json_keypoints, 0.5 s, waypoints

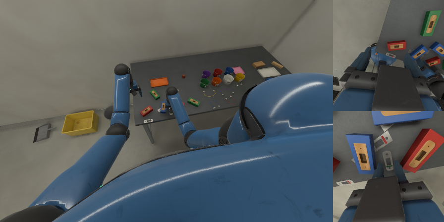R 493 -239 32, 0 0 -100, -26 -96 0, 33. L 604 0 194, 0 0 -100, 0 -100 0, 94. Camera 90 -26 819, 45 -19 -87, -40 -92 0
{"right": {"points": [493.4, -238.7, 152.4, 500.2, -213.7, 32.2, 486.2, -264.8, 32.5]}, "left": {"points": [604.3, -0.5, 313.5, 604.3, -57.5, 193.5, 604.3, 56.5, 193.5]}}

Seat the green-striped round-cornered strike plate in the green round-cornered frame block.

{"right": {"points": [493.3, -238.8, 130.3, 500.2, -213.5, 10.3, 486.3, -264.7, 10.4]}, "left": {"points": [604.6, -0.3, 313.3, 604.5, -57.3, 193.3, 604.5, 56.7, 193.3]}}
